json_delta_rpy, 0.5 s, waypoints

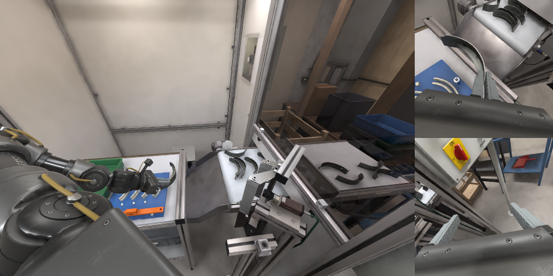R 291 -393 70, 86 1 -50, -14 -96 -25, 110. L 360 453 129, 71 -20 -67, -26 -97 1, 5. Base. Head 34 36. Camera 122 50 694, 67 46 -58, 56 -83 0

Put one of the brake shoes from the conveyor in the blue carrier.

{"right": {"position": {"x": 0.1, "y": -0.2, "z": -0.1}}, "left": {"position": {"x": -58.3, "y": 66.5, "z": -21.1}, "rotation": {"roll": 0.2, "pitch": -0.2, "yaw": 10.8}, "grip": 0.00}, "head": {"pan": -0.2, "tilt": 0.0}}
